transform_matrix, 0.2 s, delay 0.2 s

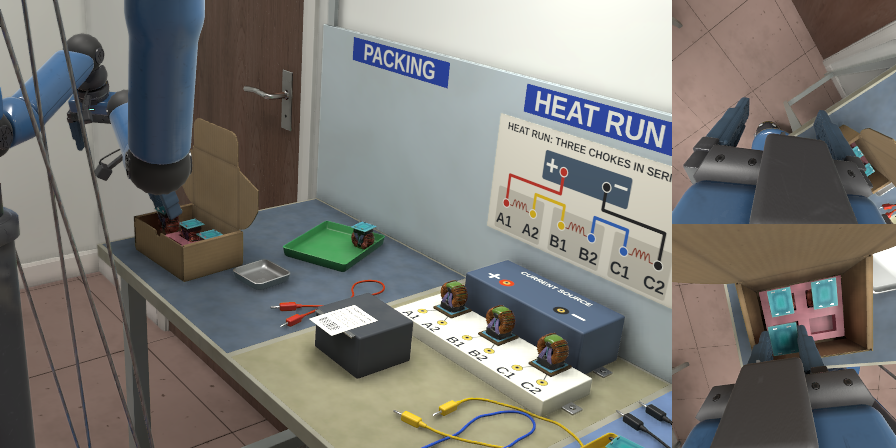R 433 77 102, 32 -13 -94, -36 -93 0, 37. L 506 302 174, 32 11 -94, 34 -94 0, 94. Base. Camera -819 -928 719, 83 42 -37, 47 -88 5
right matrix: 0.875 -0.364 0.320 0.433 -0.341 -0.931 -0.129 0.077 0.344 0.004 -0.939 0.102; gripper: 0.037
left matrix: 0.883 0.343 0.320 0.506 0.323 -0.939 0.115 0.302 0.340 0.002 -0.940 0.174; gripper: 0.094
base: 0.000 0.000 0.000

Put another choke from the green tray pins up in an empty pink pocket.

right matrix: 0.875 -0.363 0.320 0.433 -0.340 -0.932 -0.128 0.076 0.345 0.003 -0.939 0.067; gripper: 0.031
left matrix: 0.883 0.343 0.320 0.506 0.323 -0.939 0.115 0.301 0.340 0.002 -0.940 0.174
